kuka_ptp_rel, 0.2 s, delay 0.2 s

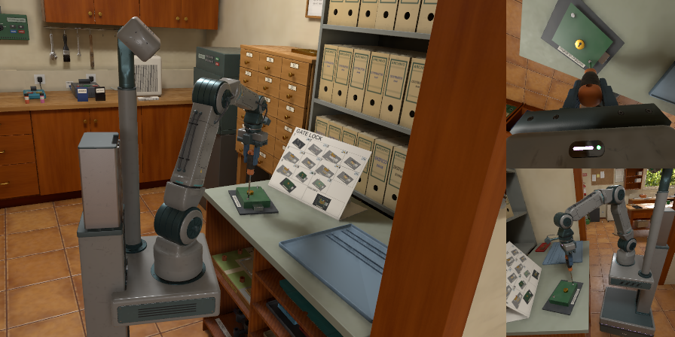R joints -45 18 8 92 -2 70 10, 368 386 209, 0 1 -100, 69 -73 0, 32. Torso joints 391. Base. Camera -33 -1118 750, 25 91 -35, 97 -24 7

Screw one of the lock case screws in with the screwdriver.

PTP_REL {A1 3.20, A2 0.28, A3 4.24, A4 -0.04, A5 -1.70, A6 -0.15, A7 -23.93}
GRIP(21.8)
